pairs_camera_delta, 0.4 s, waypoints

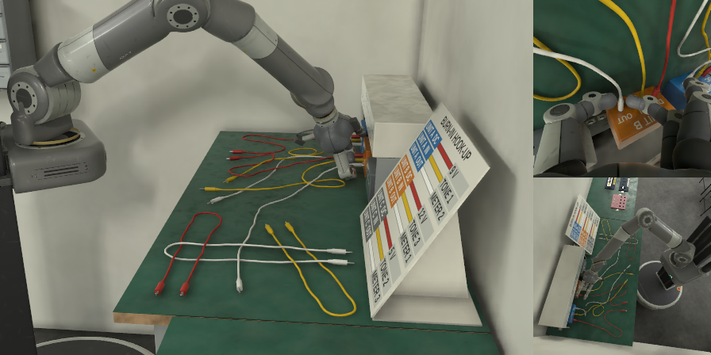R 222 -31 1617, 42 64 64, 9 -74 67, 13, tips 0 -21 159, 30 106 171, 0 16 161, -30 110 168. Base. Camera 560, 0 -94 -35

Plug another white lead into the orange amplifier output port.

position x=-4 y=+3 z=+2 rotation rx=-1.4 ry=+1.7 rz=-1.6 grip=+2 thumb thumb_x=+0 thumb_y=+0 thumb_z=-1 index index_x=+0 index_y=+18 index_z=-13 middle middle_x=+0 middle_y=+2 middle_z=-1 ring ring_x=+0 ring_y=+14 ring_z=-11 | base forward=+0 left=+0 turn_left=+0.0
